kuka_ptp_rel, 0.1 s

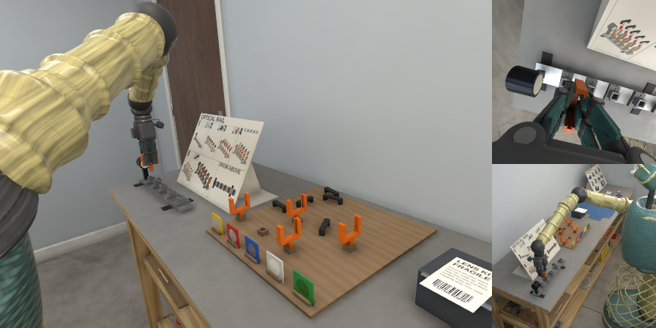R joints 116 -14 51 65 -42 -66 83, 776 303 979, -2 0 -100, -41 -91 1, 13. Torso joints 638. Base. Camera -7 -617 1284, 81 50 -30, 50 -86 -8

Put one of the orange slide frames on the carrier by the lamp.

PTP_REL {A1 -0.48, A2 -0.63, A3 -0.14, A4 -1.07, A5 0.10, A6 -0.24, A7 -0.20}
GRIP(0.0)
